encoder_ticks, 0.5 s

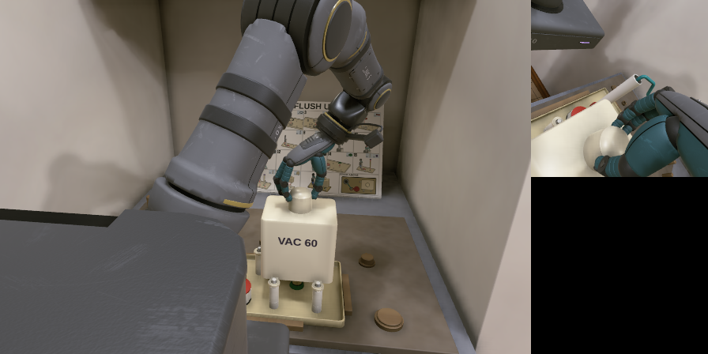R joints 46 28 23 91 19 87 -134, 410 -102 232, 1 2 -100, -26 97 1, 34, tips 13 17 104, 18 63 105, 4 64 105. Torso joints 574. Base. Camera -224 -122 541, 91 12 -40, 13 -99 0
2570,2369,2311,3087,2261,3033,529,34,13,17,104,18,63,105,4,64,105,574,0,0,2048

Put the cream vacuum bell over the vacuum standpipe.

2567,2381,2310,3090,2258,3019,526,18,18,62,82,17,33,94,4,45,98,574,0,0,2048
